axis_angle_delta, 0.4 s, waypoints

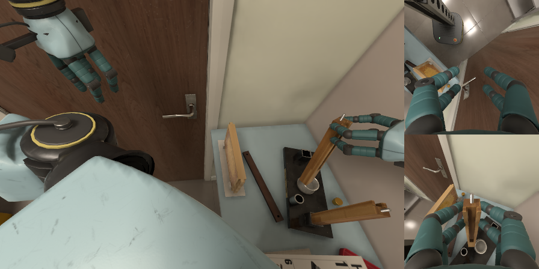R 486 -67 1202, 28 72 -63, 93 -36 0, 21, tips 18 -18 130, 19 19 130, -19 19 131, -19 -18 131. L 168 389 1291, 0 0 -100, -11 99 0, 41, tips 19 29 131, 19 -29 131, -19 -29 131, -19 29 131. Base. Camera 105 46 1517, 42 36 -84, 65 -76 0

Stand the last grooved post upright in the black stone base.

right position: 7.7 -1.7 0.6; rotation: 0.29 -0.21 -0.93 29.7; gripper: 0.5; thumb: 0.0 2.7 -1.3; index: 0.0 -4.4 -3.2; middle: 0.0 -4.6 -3.5; ring: 0.0 4.3 -2.9
left position: 0.0 0.0 0.0; gripper: 4.1; index: 0.0 0.0 0.0; middle: 0.0 0.0 0.0; ring: 0.0 0.0 0.0
base: 0.0 0.0 0.0
